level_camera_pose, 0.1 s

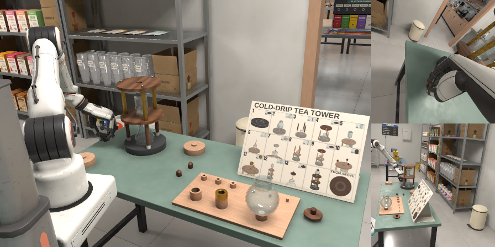R -424 682 1481, 0 100 0, 91 0 41, 11, tips 22 49 176, 34 83 178, 9 80 177, -14 58 82, -30 58 74. Camera 731, -2 39 92, 100 5 0
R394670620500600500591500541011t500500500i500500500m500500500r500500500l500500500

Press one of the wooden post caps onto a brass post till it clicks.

R393658623500600500591500541000t502516495i498491497m500493497r499502497l500501498
